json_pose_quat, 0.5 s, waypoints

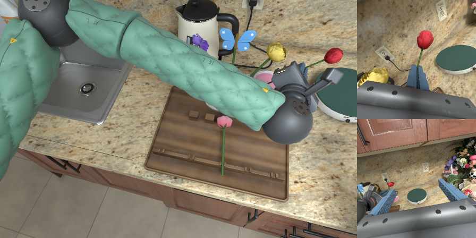R 536 -553 353, 100 2 -7, 3 -100 7, 110. L 769 -308 206, 96 -13 -24, -26 -71 -65, 3. Camera 296 -197 631, 48 25 -84, 36 -93 -7
{"right": {"position": [0.536, -0.553, 0.353], "rotation": [0.015, 0.731, 0.032, 0.681], "gripper": 0.110}, "left": {"position": [0.769, -0.308, 0.206], "rotation": [0.183, -0.715, 0.332, -0.587], "gripper": 0.003}}

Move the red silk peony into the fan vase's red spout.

{"right": {"position": [0.537, -0.552, 0.353], "rotation": [0.015, 0.732, 0.033, 0.681]}, "left": {"position": [0.767, -0.290, 0.187], "rotation": [0.179, -0.710, 0.338, -0.591], "gripper": 0.006}}
